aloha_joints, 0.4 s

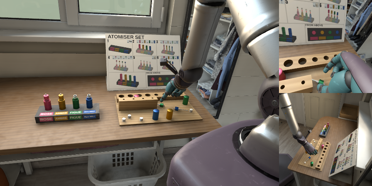R joints 13 50 -8 113 -6 -26 51, 561 -146 61, 32 29 -90, 63 -78 -2, 17, tips 15 24 124, 15 70 126, 6 43 74, -10 40 66, -22 39 60. Torso joints 678. Camera -31 339 479, 76 -45 -47, -48 -87 7
[0.223, 0.878, -0.139, 1.965, -0.111, -0.448, 0.892, 0.18, 0.015, 0.024, 0.124, 0.015, 0.070, 0.126, 0.006, 0.043, 0.074, -0.010, 0.040, 0.066, -0.022, 0.039, 0.060, 0.678]

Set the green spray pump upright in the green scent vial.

[0.210, 0.950, -0.141, 1.940, -0.087, -0.493, 0.886, 0.18, 0.015, 0.024, 0.125, 0.015, 0.069, 0.126, 0.006, 0.044, 0.074, -0.010, 0.040, 0.066, -0.022, 0.039, 0.060, 0.678]
